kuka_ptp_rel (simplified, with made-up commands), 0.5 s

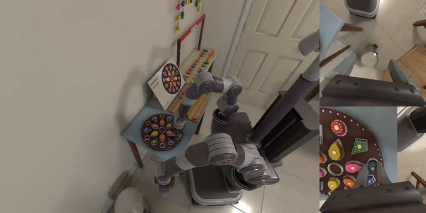R joints -7 11 47 105 0 17 -51, 357 -150 56, 1 0 -100, -85 52 -1, 27. L joints 1 33 7 103 0 38 -1, 466 195 134, 0 0 -100, 0 100 0, 94. Torso joints 653. Base. Camera 455 405 1030, 2 -65 -76, -100 2 -5

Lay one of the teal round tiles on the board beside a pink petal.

R: PTP_REL {A1 0.12, A2 1.08, A3 0.52, A4 -0.64, A5 0.09, A6 -0.93, A7 0.04}
R: GRIP(0.0)
L: PTP_REL {A1 0.00, A2 0.04, A3 -0.01, A4 -0.05, A5 0.00, A6 0.03, A7 0.01}
